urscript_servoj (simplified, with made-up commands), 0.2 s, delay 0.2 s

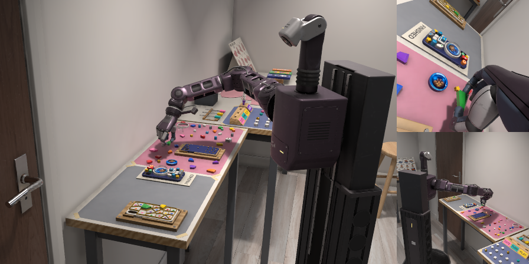R joints 60 95 -78 87 130 -54 -71, 375 -460 879, 0 0 -100, 70 72 0, 14, tips 14 20 91, 14 57 92, 6 37 60, -8 34 53, -18 33 49. Torso joints 622. Base. Camera 642 1076 1500, -23 -91 -34, -97 24 3
servoj([1.0469, 1.6571, -1.3654, 1.5198, 2.2718, -0.9453, -1.2444])
rq_move(210)
set_thumb([0.014, 0.020, 0.091])
set_index([0.014, 0.057, 0.092])
set_middle([0.006, 0.037, 0.060])
set_ring([-0.008, 0.034, 0.053])
set_little([-0.018, 0.033, 0.049])
set_torso([0.622])
set_base([0.000, 0.000, 0.0000])

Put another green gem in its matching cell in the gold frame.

servoj([1.0873, 1.4543, -1.2869, 1.5597, 2.1727, -1.2339, -1.4570])
rq_move(214)
set_thumb([0.014, 0.021, 0.090])
set_index([0.014, 0.055, 0.091])
set_ring([-0.008, 0.034, 0.054])
set_base([0.000, 0.000, 0.0005])
